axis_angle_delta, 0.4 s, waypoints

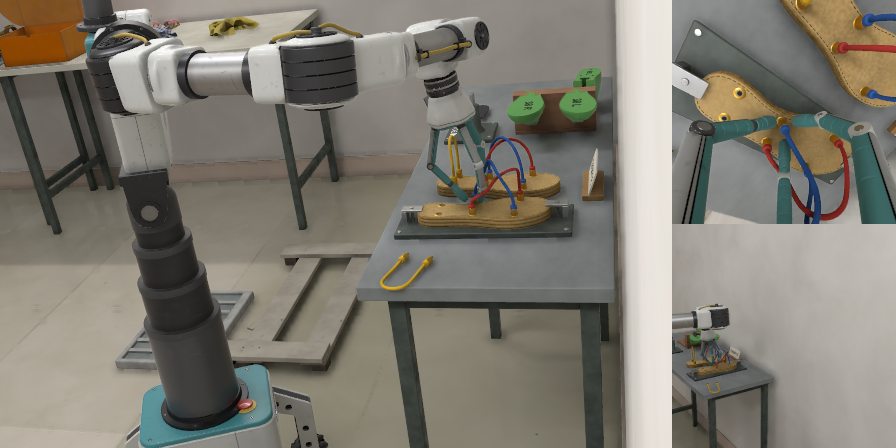R 604 -200 858, 16 -6 -99, 93 -33 17, 25, tips 0 -17 199, 16 9 200, -18 11 200. Base. Camera 232 -1623 1511, 7 91 -42, 98 -15 -16

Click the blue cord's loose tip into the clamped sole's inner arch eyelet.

position: 0.0 0.0 0.1; rotation: 0.44 0.89 0.06 1.4; gripper: 2.0; thumb: 0.0 0.2 0.0; index: -0.3 -0.2 -0.1; middle: 0.5 -0.4 -0.1
